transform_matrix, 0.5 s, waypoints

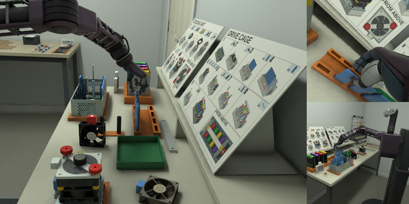R 627 -169 126, -4 1 -100, 93 -36 -4, 17, tips 12 24 104, 20 54 106, 5 54 105, -8 34 55, -18 33 50. Base. Camera 244 -1042 458, 43 82 -37, 89 -44 6
matrix: 0.362 0.931 -0.038 0.627 0.932 -0.362 0.010 -0.169 -0.004 -0.039 -0.999 0.126; gripper: 0.017; thumb: 0.012 0.024 0.104; index: 0.020 0.054 0.106; middle: 0.005 0.054 0.105; ring: -0.008 0.034 0.055; little: -0.018 0.033 0.050
base: 0.000 0.000 0.000

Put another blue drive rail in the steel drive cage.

matrix: 0.362 0.932 -0.037 0.627 0.932 -0.362 0.011 -0.168 -0.003 -0.038 -0.999 0.111; gripper: 0.000; thumb: 0.012 0.032 0.104; index: 0.020 0.043 0.106; middle: 0.006 0.043 0.106; ring: -0.009 0.034 0.055; little: -0.018 0.033 0.049
